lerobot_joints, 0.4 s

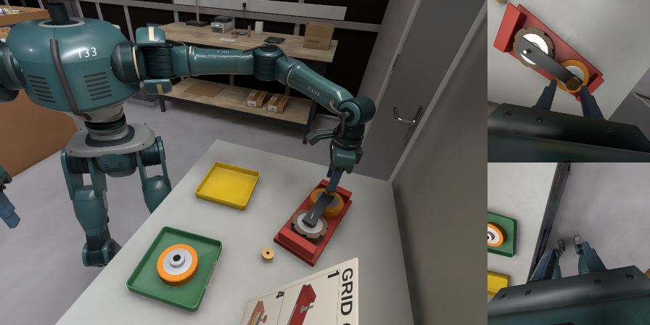R joints 115 26 -112 98 -69 77 -114, 453 -88 206, 0 -1 -100, 0 -100 1, 51. L joints 105 77 -114 59 -82 84 -138, 409 646 134, -1 0 -100, -88 47 1, 44. Torso joints 434. Base. Camera 837 263 583, -76 22 -61, 25 97 4
{"right_j1.pos": 115.2, "right_j2.pos": 25.6, "right_j3.pos": -112.2, "right_j4.pos": 98.0, "right_j5.pos": -68.9, "right_j6.pos": 77.3, "right_j7.pos": -114.5, "right_grip.pos": 46, "left_j1.pos": 104.7, "left_j2.pos": 77.1, "left_j3.pos": -113.9, "left_j4.pos": 58.5, "left_j5.pos": -82.2, "left_j6.pos": 84.0, "left_j7.pos": -138.0, "left_grip.pos": 40, "t1.pos": 434.0, "forward.pos": 0.0, "left.pos": 0.0, "turn_left.pos": 0.0}

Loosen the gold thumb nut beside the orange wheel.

{"right_j1.pos": 115.2, "right_j2.pos": 25.6, "right_j3.pos": -112.2, "right_j4.pos": 98.0, "right_j5.pos": -68.9, "right_j6.pos": 77.3, "right_j7.pos": -114.5, "right_grip.pos": 46, "left_j1.pos": 102.8, "left_j2.pos": 76.9, "left_j3.pos": -114.4, "left_j4.pos": 55.9, "left_j5.pos": -81.4, "left_j6.pos": 82.4, "left_j7.pos": -149.4, "left_grip.pos": 40, "t1.pos": 433.9, "forward.pos": 0.0, "left.pos": -0.1, "turn_left.pos": 0.0}
